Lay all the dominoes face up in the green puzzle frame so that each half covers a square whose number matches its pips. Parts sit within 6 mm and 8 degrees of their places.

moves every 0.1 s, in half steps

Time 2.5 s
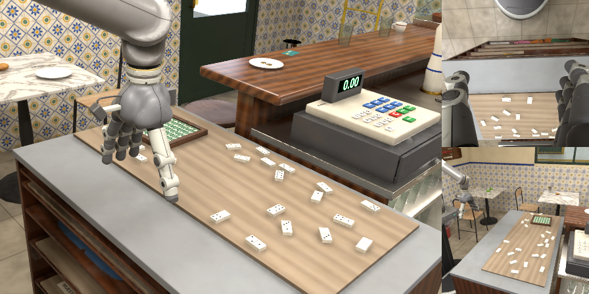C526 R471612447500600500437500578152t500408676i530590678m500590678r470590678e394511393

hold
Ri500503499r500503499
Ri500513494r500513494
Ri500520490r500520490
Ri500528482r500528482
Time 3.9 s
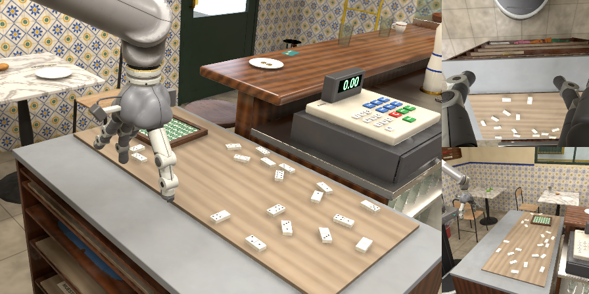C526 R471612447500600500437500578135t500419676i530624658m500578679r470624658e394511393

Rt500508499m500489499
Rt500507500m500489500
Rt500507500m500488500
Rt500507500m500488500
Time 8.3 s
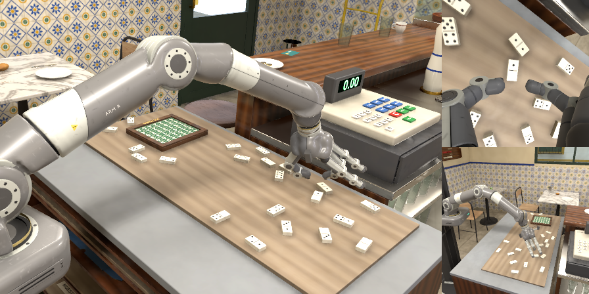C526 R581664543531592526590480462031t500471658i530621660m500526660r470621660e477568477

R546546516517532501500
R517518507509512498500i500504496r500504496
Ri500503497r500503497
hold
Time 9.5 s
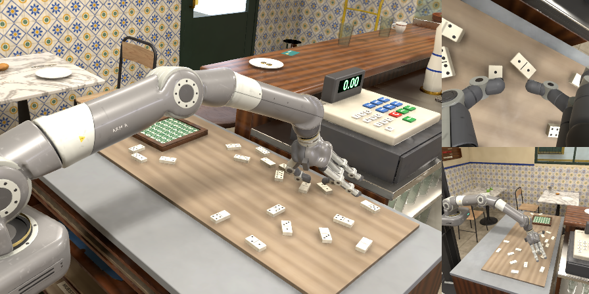C526 R582673554531590530589483458031t500471658i530616664m500526660r470622659e481585481

R498526510
R499522501
R500514500i500506495
R501508499
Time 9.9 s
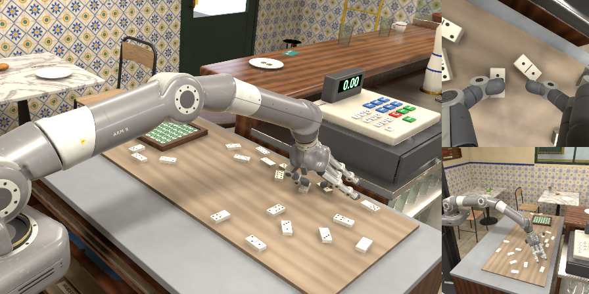C526 R582677555532590530589483458031t500472657i530616664m500526660r470624657e481588481

hold
Rt500500501i500505496
Ri500505496
Rt500499502i500505496
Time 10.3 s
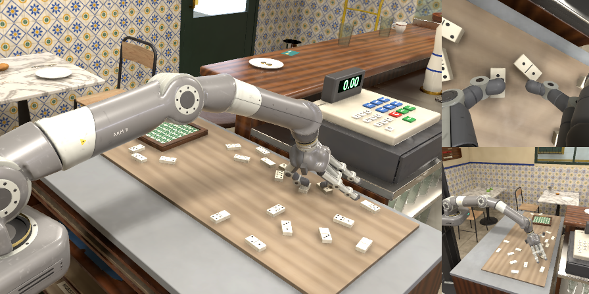C526 R582677555531590530589483458031t500472657i530620661m500526660r470624657e481588481

R486506493497500500500i500504496
R467506487494500500500
R439506482491502502500
R416506478488502505500
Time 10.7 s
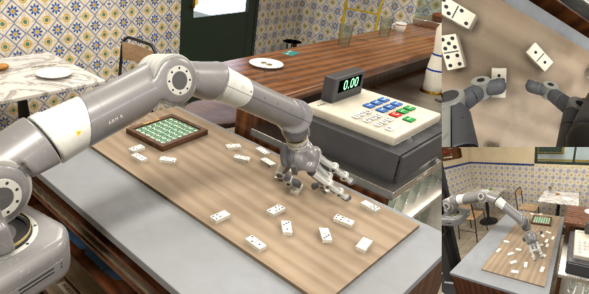C526 R575677552531591527589483458029t500474657i530624657m500526660r470624657e477579483

R405506477487502506500t500497503
R401506478485502508500t500496503
R401504481485502508500
R400506484484502506500
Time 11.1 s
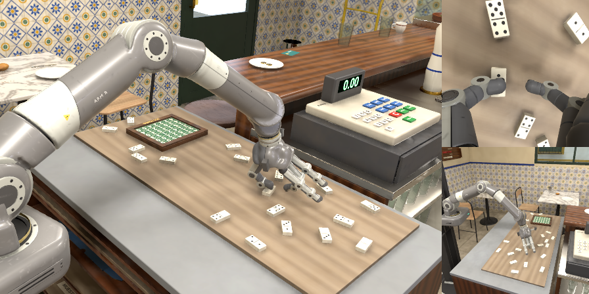C526 R554677548527594519589483458030t500473658i530624657m500526660r470624657e464564486

R402506488486502505500t500496503
R401506491487502506500
R401506494485504508500t500495502
R400506498485504508500t500495502
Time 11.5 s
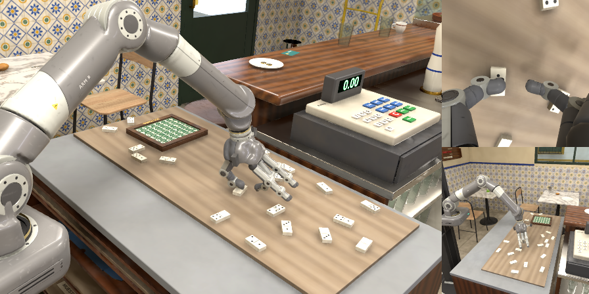C526 R530677546523597508589483457030t500472658i530624657m500526660r470624657e451556490

R399506501484502506500
R399506504484502506500
R400506508487502506500
R400506511487502506500
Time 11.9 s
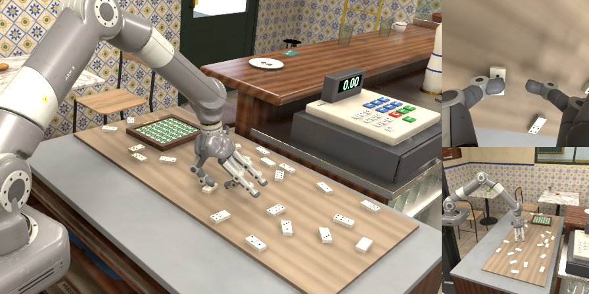C526 R508677547518598499589483458031t500471658i530624657m500526660r470624657e437552494

R413506510486502505500
R434504510490502504500
R463506506494500502500
R487506501496500501500
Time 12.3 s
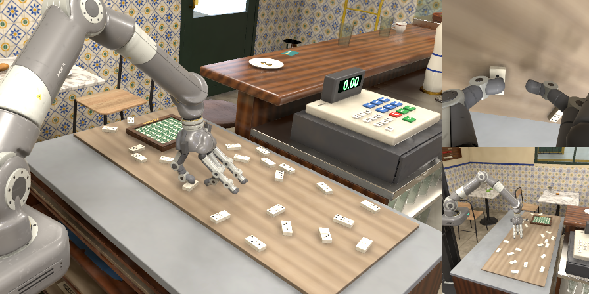C526 R497677548516599494589483458032t500471658i530624657m500526660r470624657e429552496

hold
R499506499
hold
R499496499
R499484499t500497502
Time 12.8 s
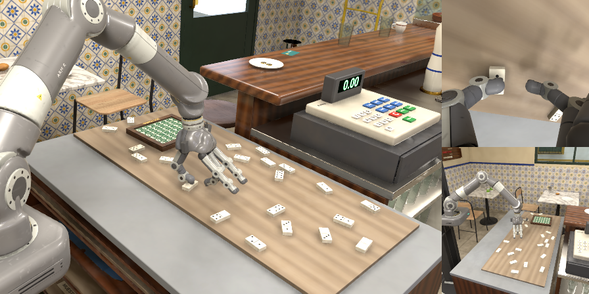C526 R497677548515599493589483458032t500471658i530624657m500526660r470624657e429552496

R516476494501500499500t500499501
R541476485503502497500t500502499
R574480475504504496500t500503498
R600482468506504495500
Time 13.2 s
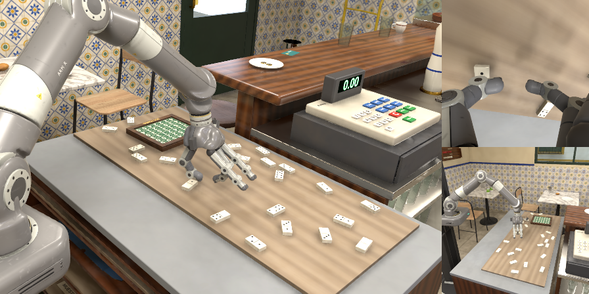C526 R505672545517598494588482456033t500470659i530624657m500526660r470624657e432550494

R610482461507506496500
R612482460507506496500
R611484463509506495500
R611488463509506495500
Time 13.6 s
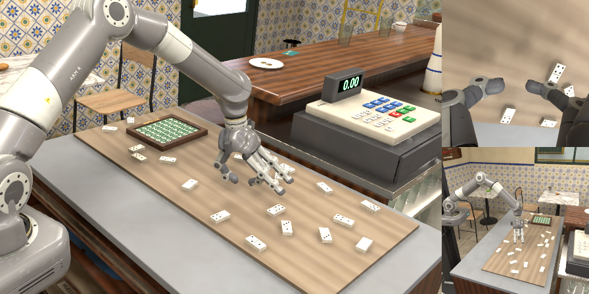C526 R530668537520598499585482451032t500471658i530624657m500526660r470624657e446551489

R612490460507504493500
R612492460507504493500
R610494461509506495500
R611498463509506495500
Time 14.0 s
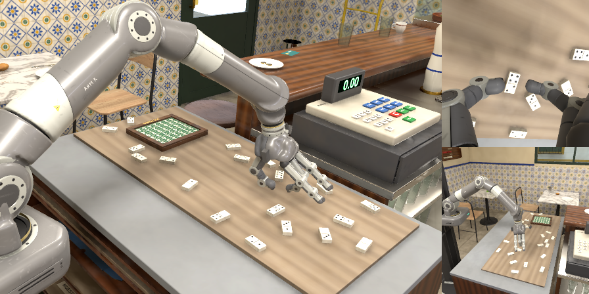C526 R556666528524597504583482447032t500471658i530624657m500526660r470624657e460557484

R611500463509504495500
R612502460509504495500
R612504460507506493500
R611506463507506493500
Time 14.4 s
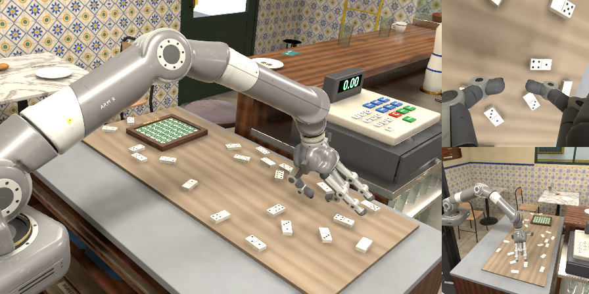C526 R581667519527596508580482443032t500471658i530624657m500526660r470624657e476568477

R594510470509504495500
R569512476507504496500
R539506487504502496500
R514502498
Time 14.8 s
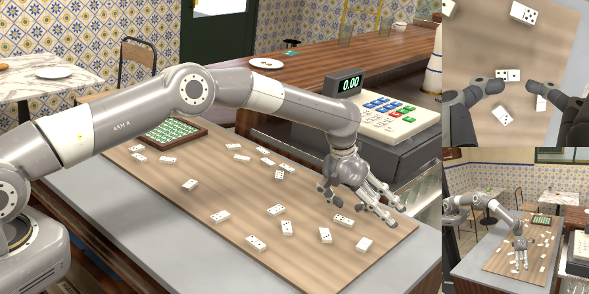C526 R597669514529595511578483440032t500471658i530624657m500526660r470624657e487580471

hold
hold
R507508493
R518516487
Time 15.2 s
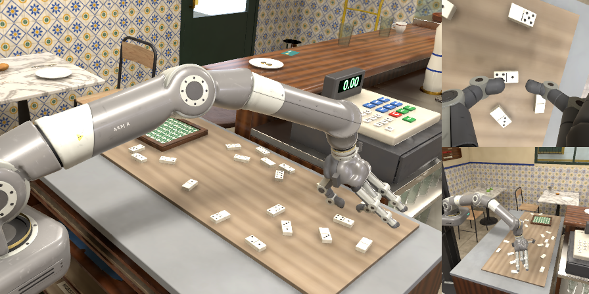C526 R597669514530595512578483440032t500471658i530624657m500526660r470624657e487581470

R519522486
R516524488
R506526495
R501526499
